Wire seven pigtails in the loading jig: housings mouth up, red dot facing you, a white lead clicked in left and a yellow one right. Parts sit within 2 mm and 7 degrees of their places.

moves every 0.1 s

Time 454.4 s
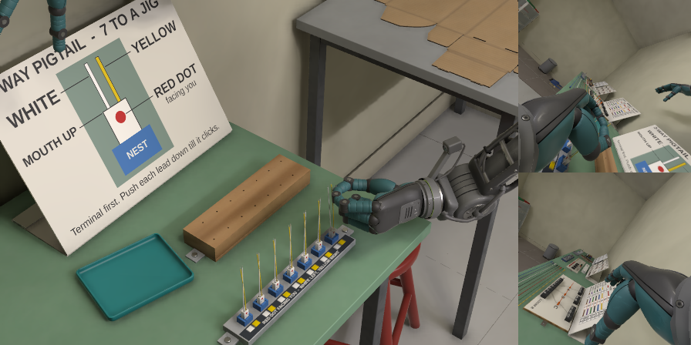C540 R418632475472591469439458433096t515488623i521606624m504606625r487607622e468654576 L522705483408502538538513591000t518461606i520450608m506455562r490457556e618635478

L509497498499500500500t500510500i499487500m500501503r500501502
L516494497497501499500t500507501i499489501m500501507r500502506
L514488503490506496500t500503500i498493500m500502507r500502508
L506483512482510494500i499498500m500501507r500502506
L499482520476513492500t500499500m500500505r500501505
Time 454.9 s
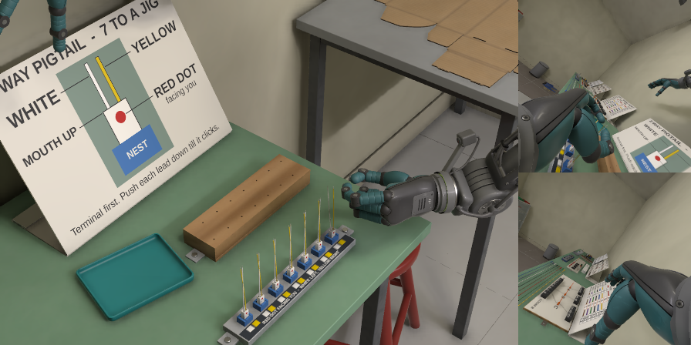C540 R418632475472591469439458433096t515488623i521606624m504606625r487607622e468654576 L526701485411511544545523586006t517468606i518438608m506457570r490460563e623629474

L495484524474514491500m500499504
L491489526474514491500
L487495526474514491500
L483503524473515491500
L482508521473515491500
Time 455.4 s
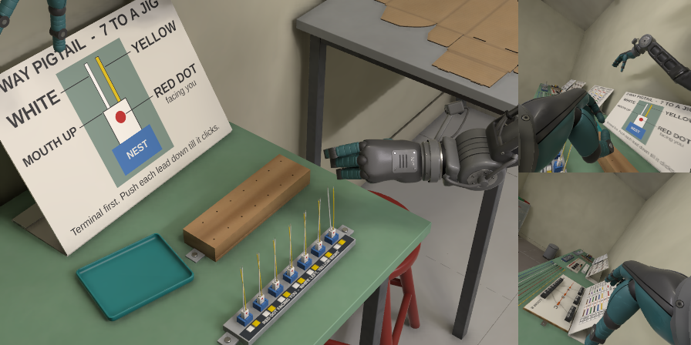C540 R418633475472591469439458433096t515488623i521606624m504606625r487607622e468654576 L522699498427546551569548555006t517468606i518438608m506456574r490460566e628622470

L480513515474515491500
L480517512474514491500
L479520508473514491500
L480520507474514491500
L480520503475514491500
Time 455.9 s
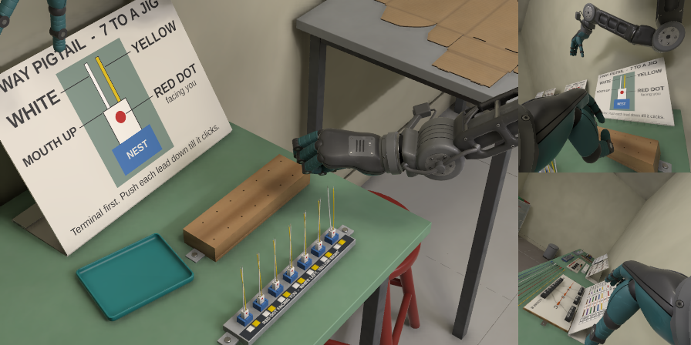C540 R418633475472591469439458433096t515488623i521606624m504606625r487607622e468654576 L513709503448577537585552511006t517468606i518438608m506456574r490460566e624627469

L481519498478512492500
L485515485486508495500
L490510474
L495509474
L497510484
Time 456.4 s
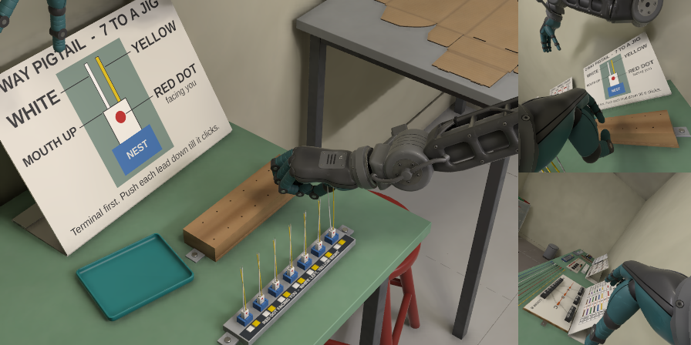C540 R418632475472591469439458433096t515488623i521606624m504606625r487607622e468654576 L507716495457587525588546490006t517468606i518438608m506456574r490460566e617632460

L499508495
hold
hold
hold
hold
L501502500
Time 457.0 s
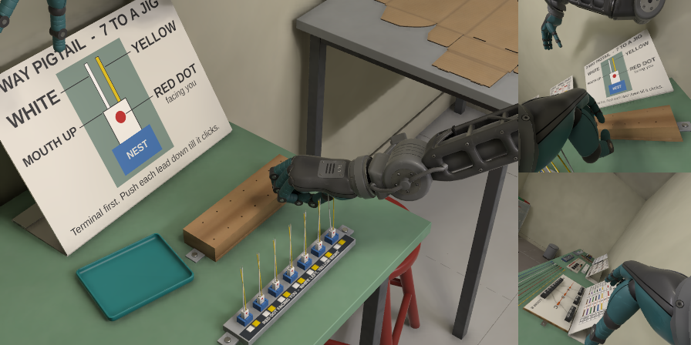C540 R418632475472591469439458433096t515488623i521606624m504606625r487607622e468654576 L506718494457587525588546490006t517468606i518438608m506456574r490460566e615633460

L502505500
L502507500500500501500
L502506500500500502500
L503507499500500502500
L504508500501500503500
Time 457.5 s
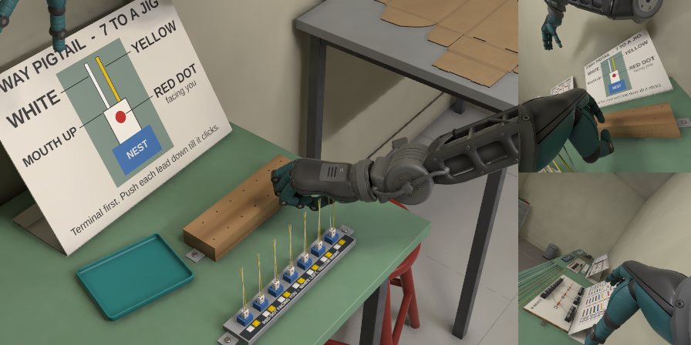C540 R418632475472591469439458433096t515488623i521606624m504606625r487607622e468654576 L507720493456586524588547490006t517468606i518438608m506456574r490460566e615633461

L504511500501500502500
L506514500501500500500
L508518500501500496500
L510521500501500494500
L511522500501500492500
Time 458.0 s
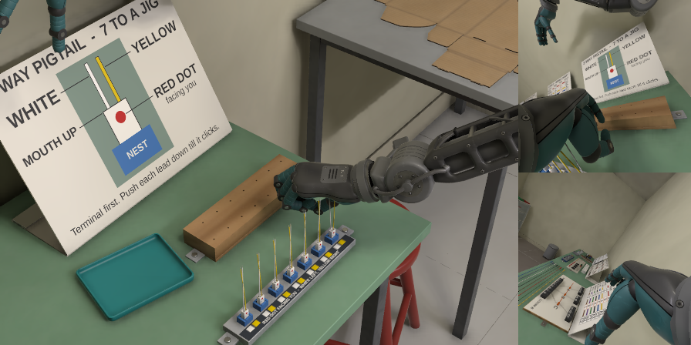C540 R418632475472591469439458433096t515488623i521606624m504606625r487607622e468654576 L509722492463590521591540488006t517468606i518438608m506456574r490460566e615632460

L511521501502499493500
L509519502503499496500
L507517502
L505516502504500503500
hold
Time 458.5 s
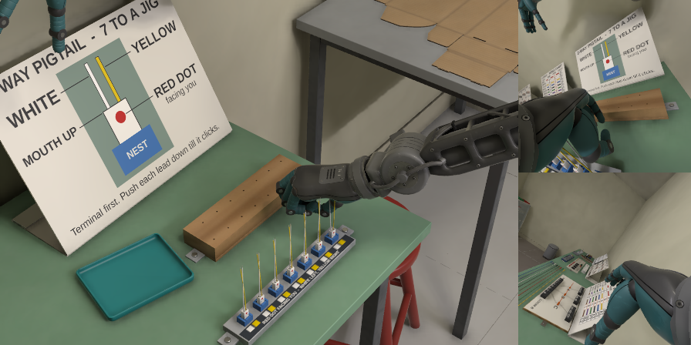C540 R418633475472591469439458433096t515488623i521606624m504606625r487607622e468654576 L511724492473594518595530487006t517468606i518438608m506456574r490460566e615632458

L505516502
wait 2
L499504503506500508500t499510500i498490500
L493494504506500512500
L489486504506500514500i499492500
L489482503505500513500
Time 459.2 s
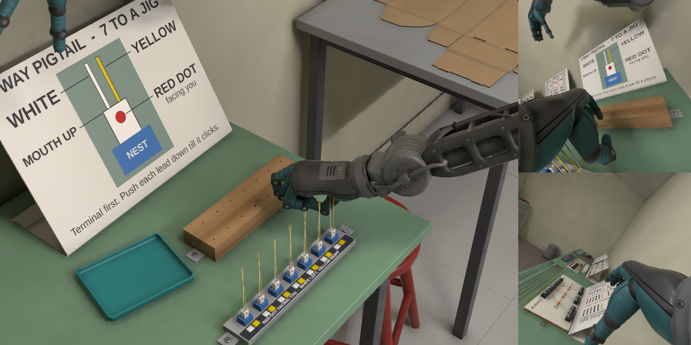C540 R418633475472591469439458433096t515488623i521606624m504606625r487607622e468654576 L508721493464591522591539488020t517477606i517428608m506456574r490460566e616632459

L492483503504500509500
L498488505
L502492515
L506490525
L512479527
